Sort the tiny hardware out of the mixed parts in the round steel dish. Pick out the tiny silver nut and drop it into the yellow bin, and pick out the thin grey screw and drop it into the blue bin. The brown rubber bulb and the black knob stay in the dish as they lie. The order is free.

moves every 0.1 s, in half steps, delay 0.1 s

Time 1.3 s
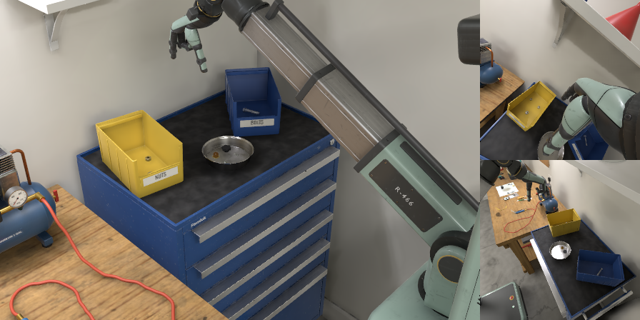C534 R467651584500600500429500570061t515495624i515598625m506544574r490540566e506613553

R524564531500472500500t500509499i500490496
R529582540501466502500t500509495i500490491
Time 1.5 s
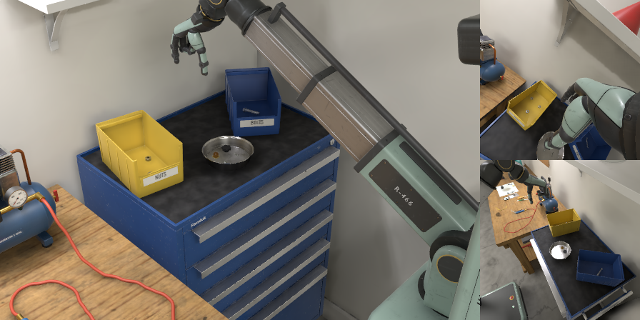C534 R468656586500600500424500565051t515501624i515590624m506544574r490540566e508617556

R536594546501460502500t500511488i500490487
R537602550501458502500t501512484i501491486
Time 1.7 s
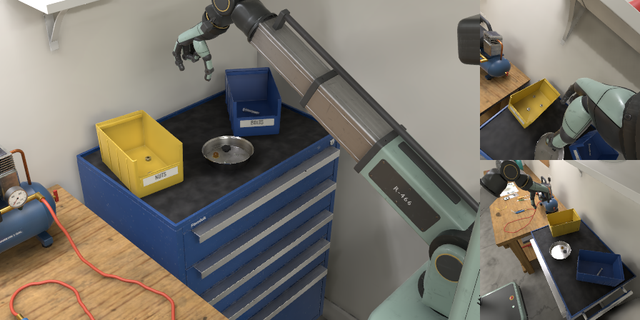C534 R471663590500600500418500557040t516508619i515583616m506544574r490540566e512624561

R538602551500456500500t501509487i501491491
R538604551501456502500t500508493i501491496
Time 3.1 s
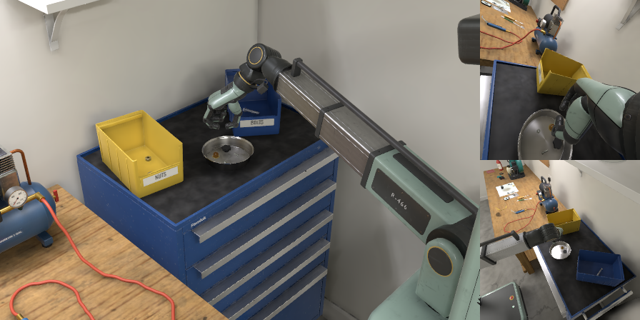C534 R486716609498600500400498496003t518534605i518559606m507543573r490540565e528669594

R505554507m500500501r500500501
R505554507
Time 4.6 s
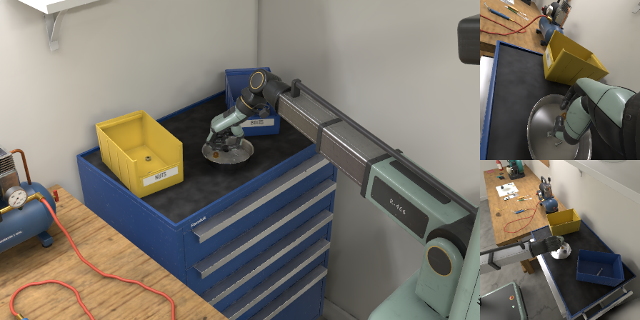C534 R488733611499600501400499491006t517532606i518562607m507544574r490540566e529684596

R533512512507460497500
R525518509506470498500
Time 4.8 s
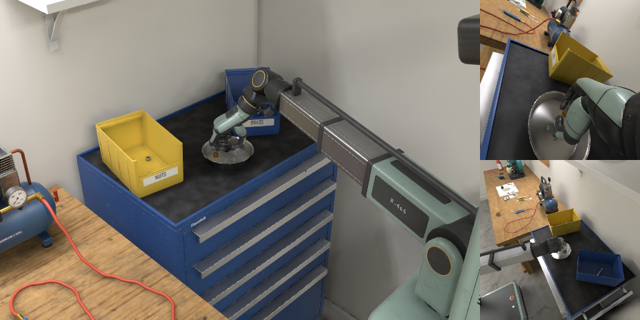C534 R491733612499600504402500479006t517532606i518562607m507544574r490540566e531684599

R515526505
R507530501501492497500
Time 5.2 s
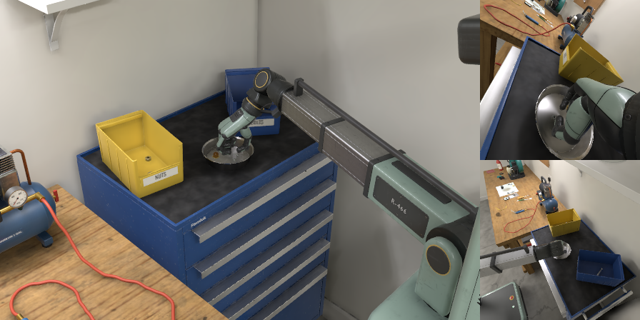C534 R494738613500600505405501469006t517532606i518562607m507544574r490540566e531688601

R498526501
R500522500
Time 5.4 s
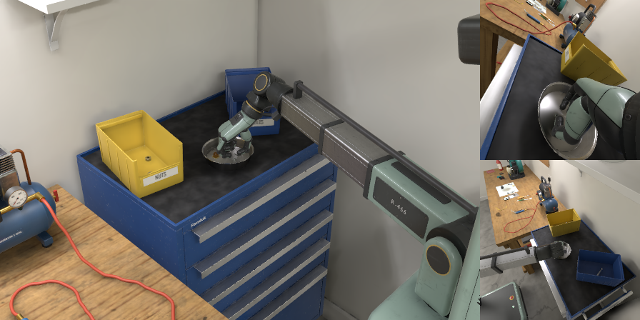C534 R494740613500600505405502469006t517532606i518562607m507544574r490540566e531690601

R500514500
R500510500
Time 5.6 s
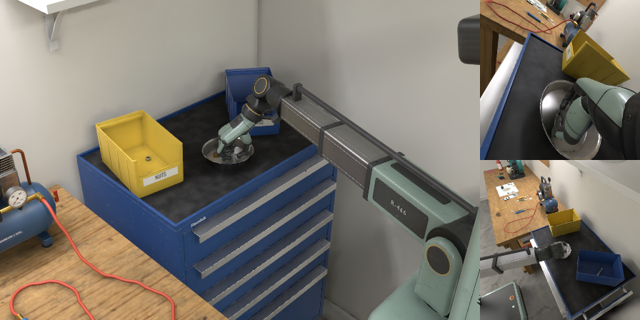C534 R493742613500600505405502469006t517532606i518562607m507544574r490540566e531691601

hold
Ri500501501
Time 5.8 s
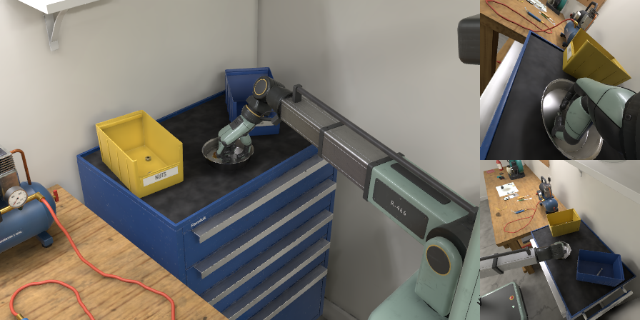C534 R493742613500600505405502469006t517532606i518561607m507544574r490540566e531691601

hold
R501504502i499502502
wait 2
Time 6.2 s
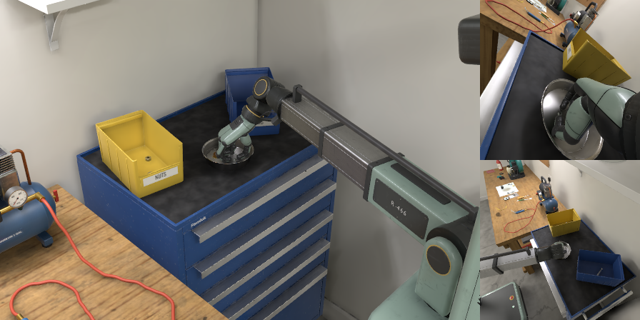C534 R493742613500600505405501469006t517532606i518561607m507544574r490540566e531691601

Rt500503501i500498502
Rt500505500i500497501
R501502502i500496501
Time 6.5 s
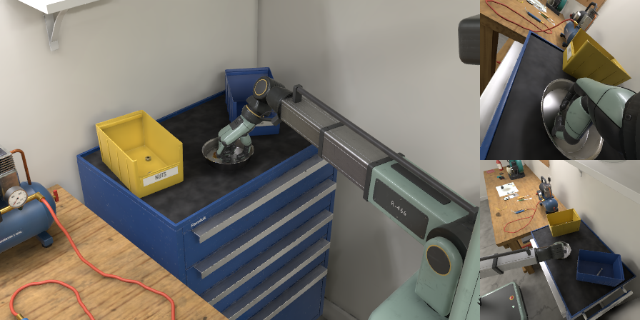C534 R493742613500600505405501469003t517534607i518560607m507544574r490540566e531691601

Ri500496501
Rt500502500i500496501
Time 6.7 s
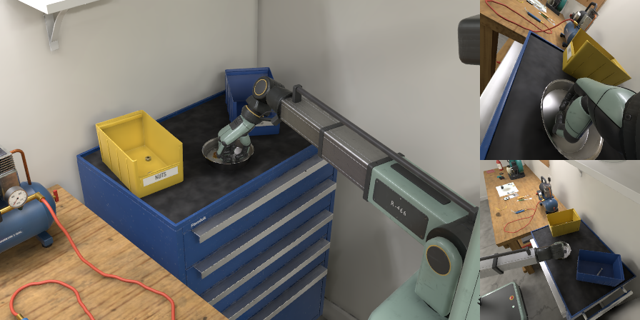C534 R493742613500600505405501469000t518536606i518558607m507544574r490540566e531691601

Ri500496501
Rt500497500i500500501
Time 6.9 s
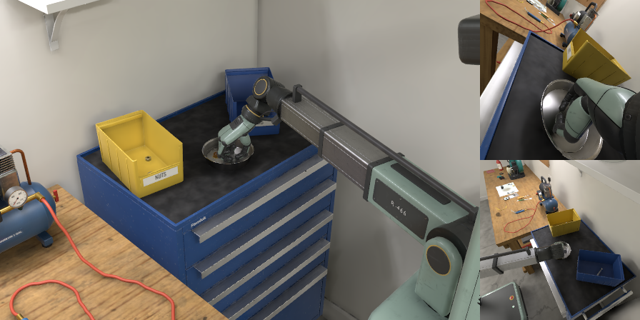C534 R493742613500600505405502469000t517537607i519557608m507543574r490540566e531691601

Rt500500499i500499499m500500498r500500498
Rt500501498m500500497r500500497
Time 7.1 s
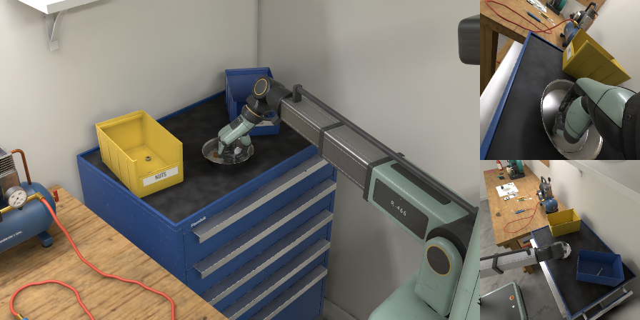C534 R493742613500600505405502469000t517535606i519556607m507544574r490540566e531691601

Rt500503499i500497499m500500497r500500497
Rm500500497r500500497
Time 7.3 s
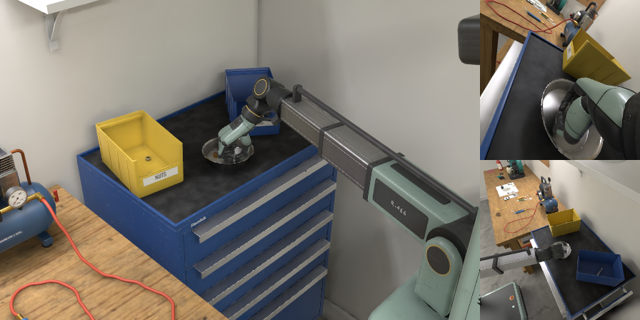C534 R493742613500600505405502469000t517536605i519556607m507544572r490540564e531691601

Rm500500497r500500497
Rm500500497
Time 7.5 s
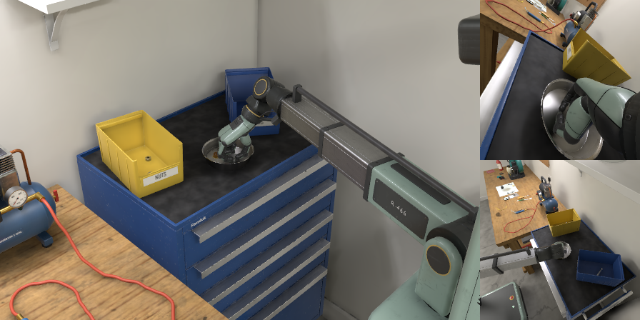C534 R493742613500600505405502469000t517536606i519556607m507544570r490540562e531691601

Rm500500497r500501498
R500498500
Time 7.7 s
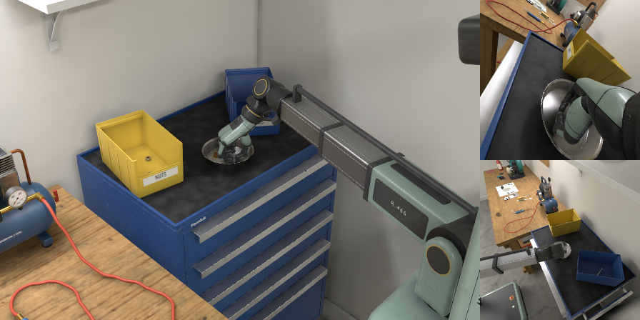C534 R493742613500600505405502469000t517536606i519556607m507544568r490540560e531691601

R500494500r500501499
R500488500
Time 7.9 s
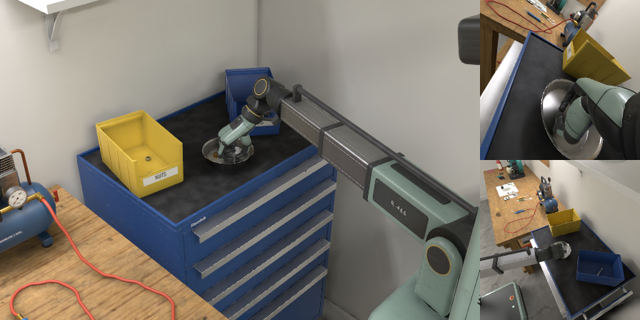C534 R493742613500600505405502469000t517536606i519556607m507544567r490541560e531691601

R501480502
R501474502i501497499m500500499r500500499
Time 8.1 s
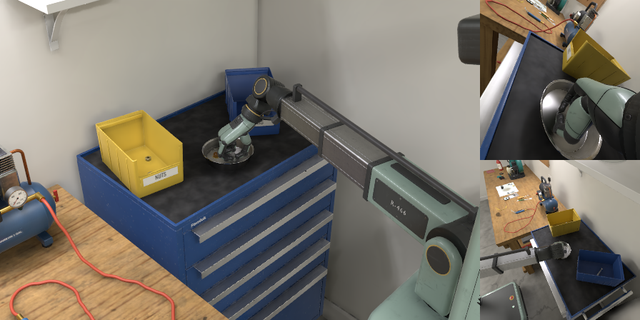C534 R493741613500600505405502469000t517536606i519555607m507544567r490541560e531690601

R501468502
R500468500t501503499
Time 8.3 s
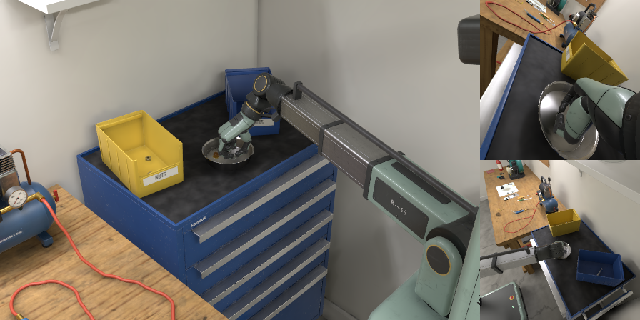C534 R494738613500600505405502469000t517536606i519555607m507544566r490541559e531688601

R500474500
Ri500497499
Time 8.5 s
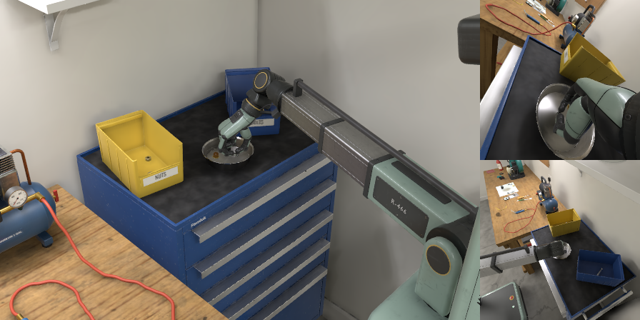C534 R494736613500600505405502469000t518536606i519555608m507544566r490541559e531686601

hold
hold
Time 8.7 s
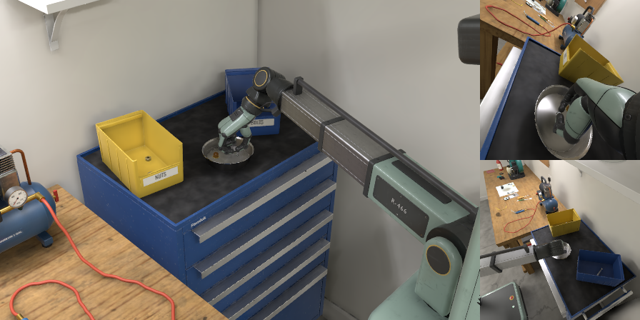C534 R493735613500600505405502469000t518536606i519555608m507544566r490541559e531685601

hold
R500488500
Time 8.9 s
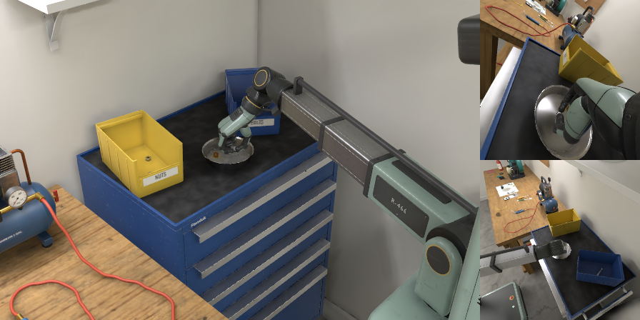C534 R493735613500600505405502469000t518536606i519555608m507544566r490541559e531685601

R500472500
R498442501
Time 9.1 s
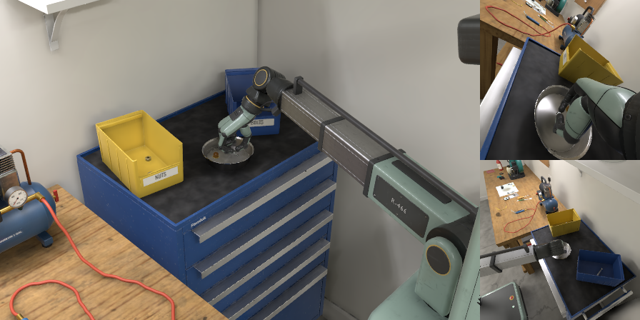C534 R493734613500600506405502469000t518536606i519555608m507544566r490541559e531684601

R496416500
R482392499
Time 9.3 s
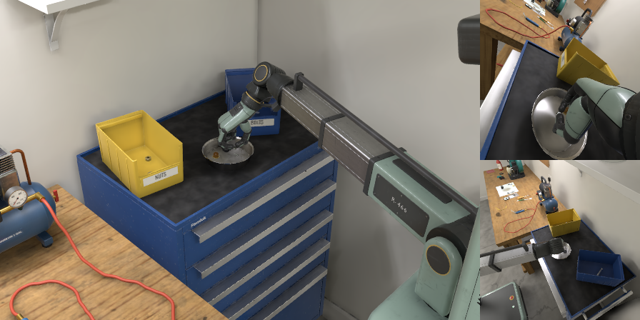C534 R493728613500600506405502469000t518536606i519555608m507544566r490541559e531679601

R466384497500504500500
R441394494498520501500
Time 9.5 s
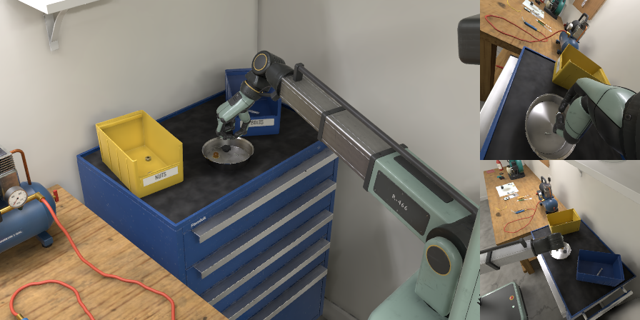C534 R491718613500600506405502469000t518536606i519555608m507544566r490541559e529671601

R420414489497538503500
R395440487497556503500
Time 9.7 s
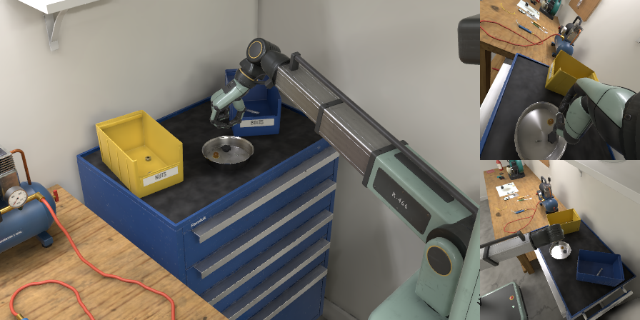C534 R485711612500600505403502477000t518536606i519555608m507544566r490541559e524664599

R375462484498566505500
R359480484498568505500
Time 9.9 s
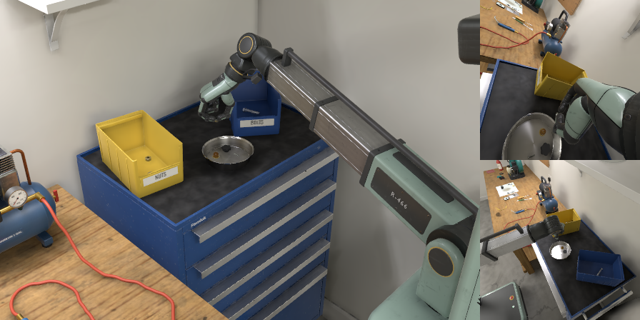C534 R476707611501600504400501495000t518536606i519555608m507544566r490541559e517661594

R352490482499570507500
R350498481499570507500
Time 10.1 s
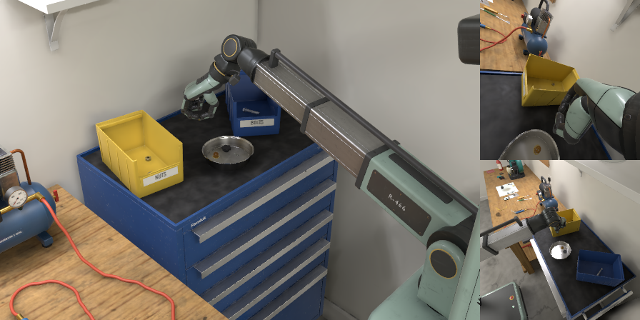C534 R464706609500600503401500514000t518536606i519555608m507544566r490541559e507660589

R350502481499570507500
R354512482501570508500
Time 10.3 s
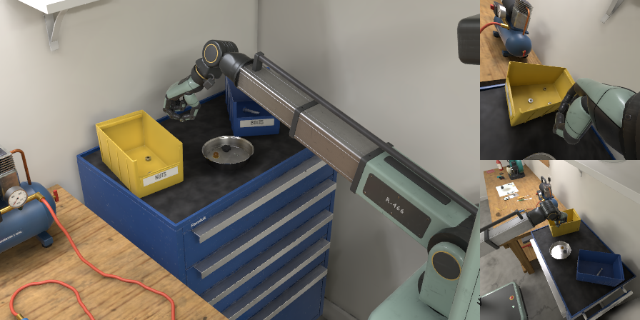C534 R452706608499600502406498534000t518536606i519555608m507544566r490541559e496660583

R366526483501570508500
R386548486503558507500
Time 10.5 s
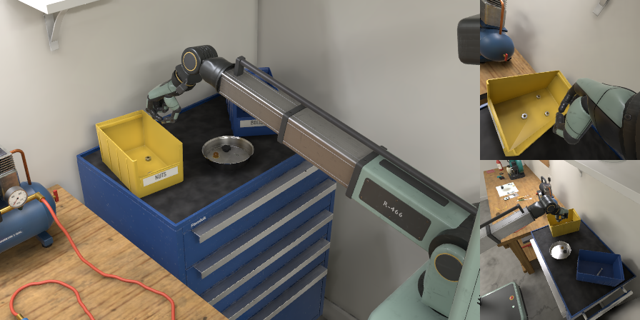C534 R440707606498600502415497552000t518536606i519555608m507544566r490541559e485662578

R407568488502544506500
R434588492502526504500
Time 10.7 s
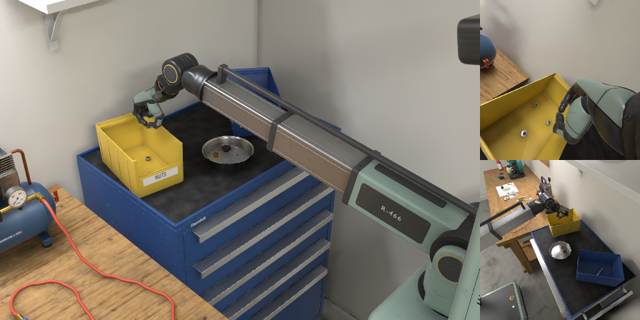C534 R432712605496600503423495564000t518536606i519555608m507544566r490541559e476666573

R455600495
R476604499
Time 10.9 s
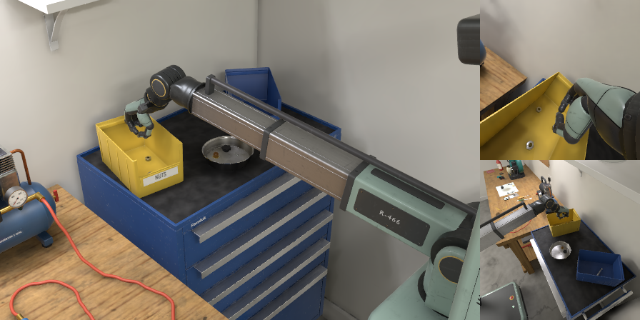C534 R427720605496600504427495568000t518536606i519555608m507544566r490541559e472673572

R489600500
R498582501
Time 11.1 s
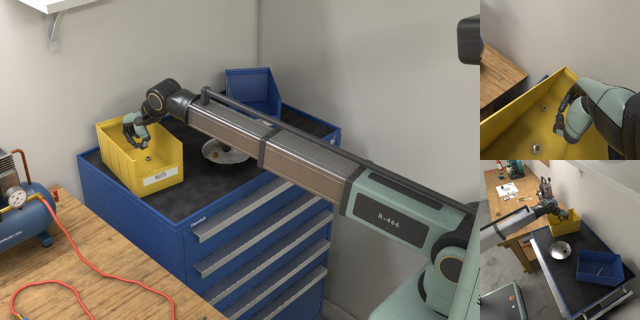C534 R425729604496600504427495568000t518536606i519555608m507544566r490541559e470681572

R500558500
R502532499
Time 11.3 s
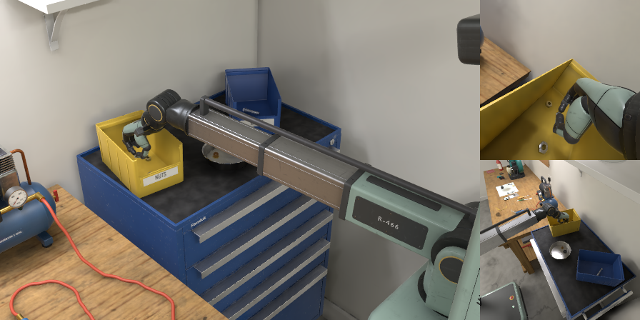C534 R425735604496600504427494568000t518536606i519555608m507544566r490541559e470686572

hold
hold
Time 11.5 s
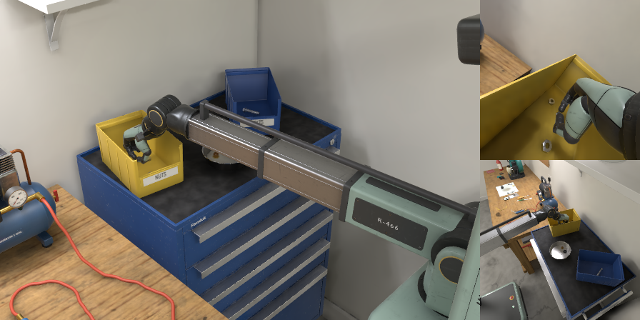C534 R425736604496600504427494568000t518536606i519555608m507544566r490541559e470688571

hold
R501500502
hold
Rt500503499i501496498
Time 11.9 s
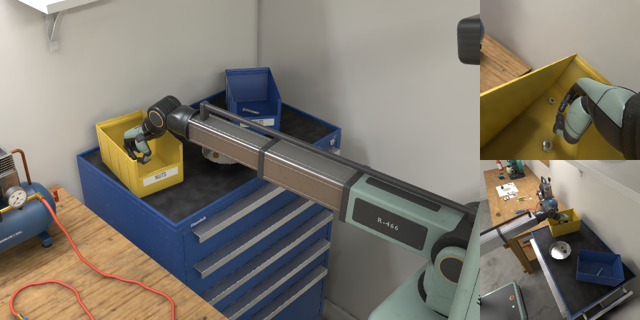C534 R425736604496600504427494568000t518536606i519555608m507544566r490541559e470688571

hold
hold
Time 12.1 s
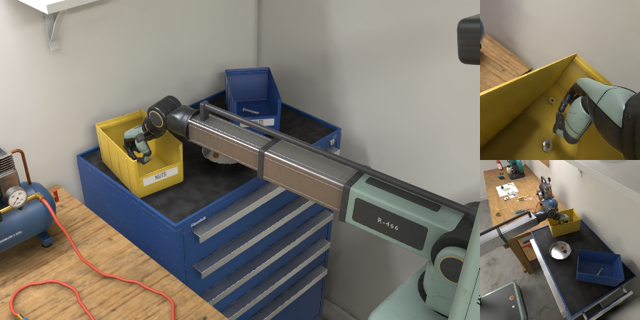C534 R425736604496600504427494568000t518536607i519554608m507544566r490541559e470688572

R501498502
hold
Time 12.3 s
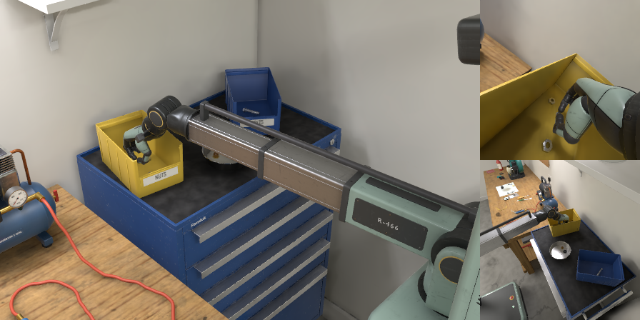C534 R425736604496600504427494568000t518536607i519554608m507544566r490541559e470688572

hold
R503496501t500502499i500498499
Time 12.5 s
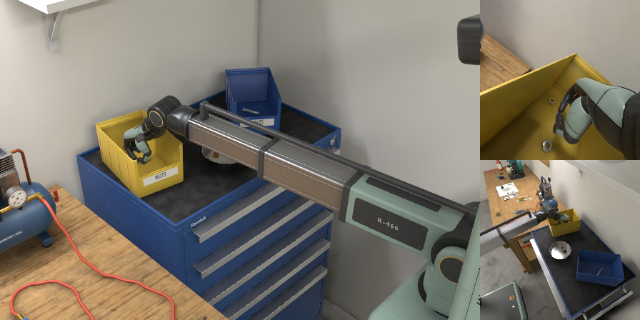C534 R425736605496600504427494568000t518536607i519554608m507544566r490541559e470688572

Rt500500499i500499500
Rt500499500i500501500
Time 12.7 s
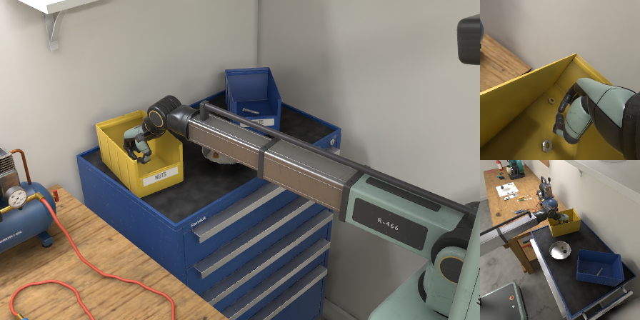C534 R426736605496600504427494568000t518535607i519554608m507544566r490541559e470688572

R501494502
R500484500t500498500i500502500
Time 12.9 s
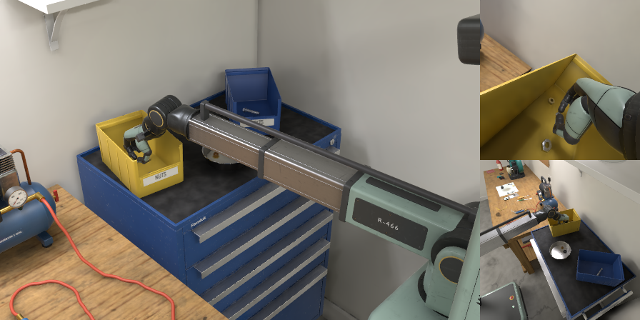C534 R426736605496600504427494568000t518535607i519555608m507544566r490541559e471688572

R500470500t500496500i499506500m500500504r500499503
R500442500t500497500i499506500m500500506r500499505
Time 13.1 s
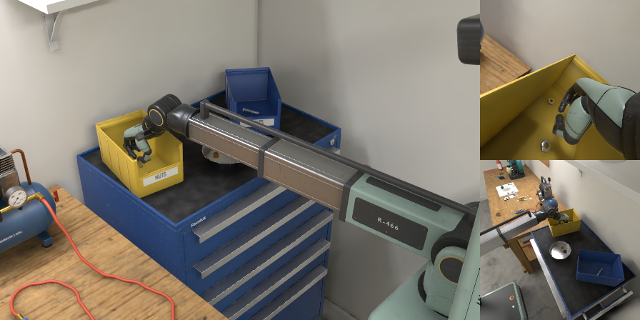C534 R426734604496600504427494568002t518533607i519557608m507544567r490541559e470686572

R503414503t500499500m499500506r500499506
R515392505m499500504
